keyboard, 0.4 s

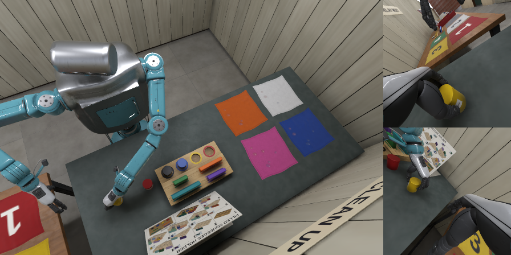R -552 1041 110, 1 100 0, 62 -1 -78, 96, tips 15 -12 123, 21 106 124, 4 106 125. L -327 1157 115, -1 100 0, 69 1 73, 43, tips 15 -16 124, 21 -74 125, 4 -75 125. Base. Camera 2016, 5 91 42, 100 -6 0

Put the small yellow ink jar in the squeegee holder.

L> d7 r59 w4 q1 x15
